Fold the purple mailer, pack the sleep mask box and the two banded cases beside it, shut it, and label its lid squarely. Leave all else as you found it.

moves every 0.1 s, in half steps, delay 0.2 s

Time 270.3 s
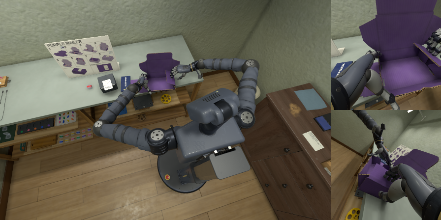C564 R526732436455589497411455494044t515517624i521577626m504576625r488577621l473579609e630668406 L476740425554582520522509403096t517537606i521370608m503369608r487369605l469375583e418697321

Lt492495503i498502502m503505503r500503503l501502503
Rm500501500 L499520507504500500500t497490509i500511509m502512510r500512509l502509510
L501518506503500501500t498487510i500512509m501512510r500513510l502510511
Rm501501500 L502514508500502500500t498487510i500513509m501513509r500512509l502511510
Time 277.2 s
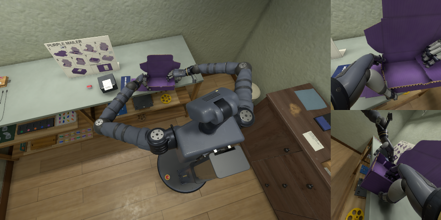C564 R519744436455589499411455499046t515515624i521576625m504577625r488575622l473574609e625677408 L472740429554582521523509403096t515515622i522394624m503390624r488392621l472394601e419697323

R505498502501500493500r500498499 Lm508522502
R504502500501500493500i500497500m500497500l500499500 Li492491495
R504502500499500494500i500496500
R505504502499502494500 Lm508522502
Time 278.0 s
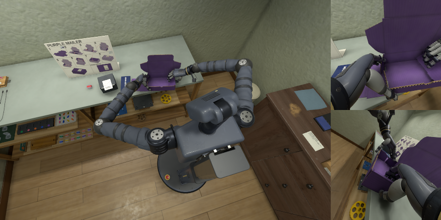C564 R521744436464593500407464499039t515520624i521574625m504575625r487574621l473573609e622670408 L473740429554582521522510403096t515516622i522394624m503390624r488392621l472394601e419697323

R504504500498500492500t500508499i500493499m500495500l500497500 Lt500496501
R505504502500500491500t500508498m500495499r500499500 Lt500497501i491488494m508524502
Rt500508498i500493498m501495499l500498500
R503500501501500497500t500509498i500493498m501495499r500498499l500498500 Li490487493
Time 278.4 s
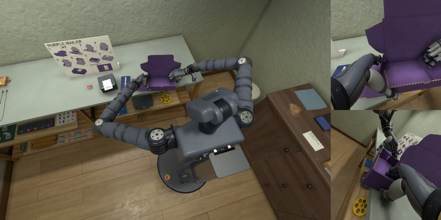C564 R523745436469595499405469499030t515526624i521571625m504572625r487574622l473569609e620666408 L473740429554582520522510403096t516514622i522394624m504390624r488392621l472394601e419697323

R500500500t500509498i500493498 Lm507524502
Rt500509498m500496499r500499500 Lt499499500i490486493
R500500500t501510498i500494499r500499500l500498500 L500500500500500500500m508525502
Rt501511497i500494499m500497499 Li489486492
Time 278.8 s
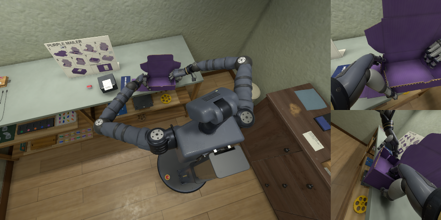C564 R523745437471596500404471499022t515529623i521566624m504567625r488572621l473568609e619664408 L473740429554582520522510403096t515514622i522394624m504391624r488392621l472394601e419697323

Rt501513497i500493499m500496500r500499500l500499500 Li489485492m508525501
Rt501514496i499492498m500495499r500499500l500499500
Rt501515496i499491498r500499500 Lt500501500i489484491
Ri499490498m500495499r500498500
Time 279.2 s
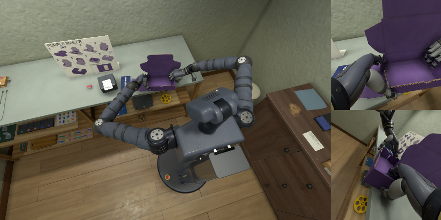C564 R523745436472596500404472499021t515530623i521565625m504567625r488571621l473567609e619664408 L473740429553582521522510403096t515513622i522394624m504391624r488392621l472394601e419697323

Rt501516496
Ri500491497l501498500 Lt501499500i488483490m508525501
Rr500499500
R499500498500500496500 Lm508525501
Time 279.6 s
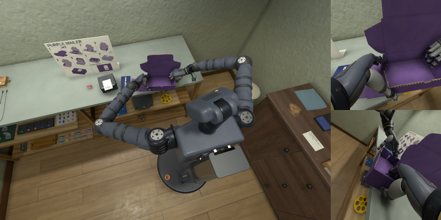C564 R523745437471596500404471499020t515530624i520564625m504566626r488569621l473567609e619664408 L473740429553582521522510403096t514515622i522394624m503391624r488392621l472394601e419697323

R501498497500500491500 Li488482489
Lm508526501
Rt501517495i500489497m500494498r500499500 Li487482489
R502502499
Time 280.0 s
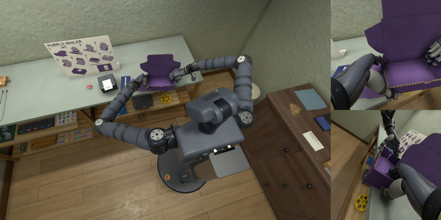C564 R523745436475597500403475499019t515531624i521564625m504566625r488568621l473566609e617661408 L472740429553582521522510403096t515514622i522394624m503391624r488392621l472394601e419697323

Li487481488
hold
Li487481488
Li487482488
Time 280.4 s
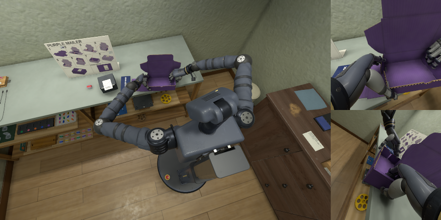C564 R523745436475597500403475499019t515531624i521564625m504565625r488567621l473566609e617661408 L473740429553582521522510403096t515514622i522394624m503391624r488392621l472394601e419697323

Li486483488m509526500
Li486484489
R503500496 Li486485489
Li486486490
Li486486489
Li486486489m509526501
R500500500 Li486485489
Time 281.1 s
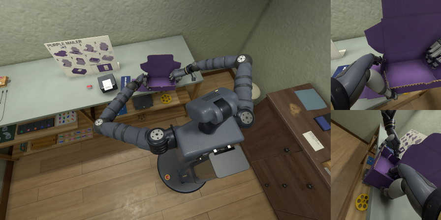C564 R524745436475597500403475499019t515531624i521564625m504566625r488567621l473566609e617661408 L473740429553582521522510403096t515514622i522395625m504392624r488392621l472394601e419697323

R500500500500500504500t502525490i499485495m500491497r500498500l500498499 Li486485489
R499502498498500519500t505538480i499477491m500487495r500496499l500497499 Li485485489
R502502499499500529500t505540479r500495499 Lt499500500i485486489
R505500502501500530500t505540479i499476490m501486495 Li485486489m509525501
R504498503500502524500i498476490r500495499 Li485486489
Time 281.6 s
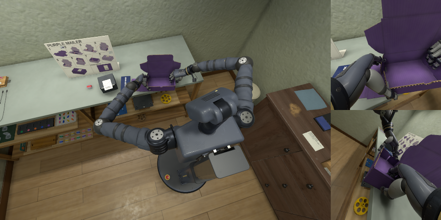C564 R523745435467594499406467499017t515533623i522564625m503565625r488566621l473566609e621665408 L472740429553582521522510403096t515514622i522395625m503392624r488392621l472394601e419697323

R501498502m501490496r500496499l501496499 Li485486489
R499496503t503537480m500492496r500497499l501494499 Li485486489m510525501
Li485486489
Lt501499500i485486489
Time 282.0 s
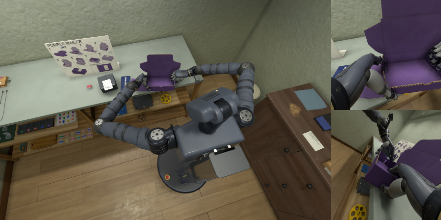C564 R524745435456590499410456499005t517537622i525556623m504558623r488561620l474567609e629676407 L472740429553582521522510403096t515515622i521395624m503392624r488392621l472394601e419696323

Li485486489
Li484486489
R498496501500502500500i494481492m501491496r501498500l500495500 Li484486489
R496496500501502488500 Lt500501500i484486489
